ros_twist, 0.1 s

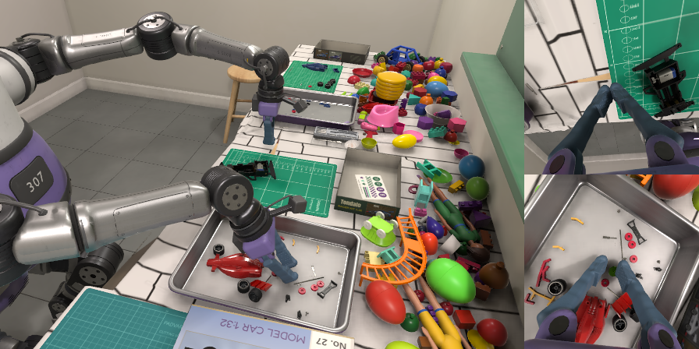R 752 -141 21, 51 5 -86, 11 -99 0, 16. L 667 274 50, 0 0 -100, -3 -100 0, 0. Camera 757 -616 573, -10 81 -58, 99 13 2

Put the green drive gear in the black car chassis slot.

right_twist: {linear: {x: 0.000, y: -0.005, z: -0.001}, angular: {x: 0.00, y: 0.00, z: 0.00}}
right_gripper: {position: 0.016}
left_twist: {linear: {x: 0.000, y: 0.000, z: 0.000}, angular: {x: 0.00, y: 0.00, z: 0.00}}
left_gripper: {position: 0.000}
